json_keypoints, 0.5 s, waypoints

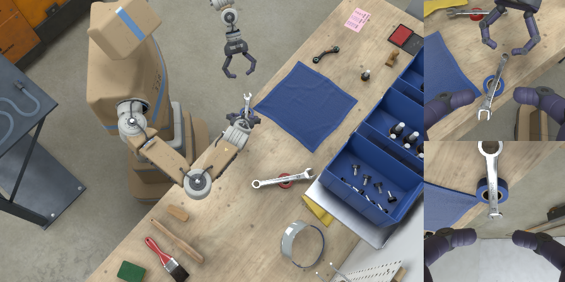R 425 -147 107, 16 65 -74, -97 24 1, 36, tips 0 -27 130, 0 26 130. L 424 -21 202, 13 -73 -67, -98 -18 0, 39, tips 0 28 130, 0 -28 131. Camera 314 -850 1609, -2 37 -93, 100 -7 -5
{"right": {"points": [405.8, -224.6, 196.6, 452.0, -153.7, 107.0, 397.6, -140.0, 107.3], "thumb": [0.0, -26.6, 129.8], "index": [0.0, 26.1, 130.4]}, "left": {"points": [407.9, 67.2, 281.6, 394.6, -26.1, 201.8, 452.5, -15.7, 201.6], "thumb": [0.0, 27.7, 130.3], "index": [0.0, -27.7, 130.9]}}

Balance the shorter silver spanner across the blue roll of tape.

{"right": {"points": [395.9, -266.5, 240.6, 441.4, -195.2, 151.0, 387.0, -181.9, 151.5], "thumb": [0.0, -27.2, 130.0], "index": [0.0, 26.8, 130.2]}, "left": {"points": [402.8, 97.1, 294.3, 388.8, 4.3, 213.8, 447.7, 14.7, 213.7], "thumb": [0.0, 27.6, 130.3], "index": [0.0, -28.2, 131.1]}}
